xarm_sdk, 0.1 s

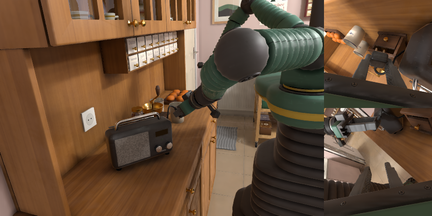R 413 -106 1030, -9 85 -52, 79 -26 -56, 34. L 484 83 1016, 66 -53 -54, 45 85 -28, 35. Base. Camera 143 913 1353, 43 -84 -33, -90 -44 -6
right.set_servo_cartesian([413.4, -106.3, 1029.7, -132.9, -40.2, 36.9])
right.set_gripper_position(265)
left.set_servo_cartesian([483.9, 83.4, 1015.7, -152.9, 52.8, 173.9])
left.set_gripper_position(271)
base.move(0.0, 0.0, 0.0)

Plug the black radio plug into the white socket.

right.set_servo_cartesian([413.0, -106.5, 1032.2, -133.0, -40.2, 37.0])
left.set_servo_cartesian([500.9, 96.1, 1040.0, -146.4, 45.4, 194.9])
left.set_gripper_position(194)
base.move(-0.1, 0.0, 0.0)
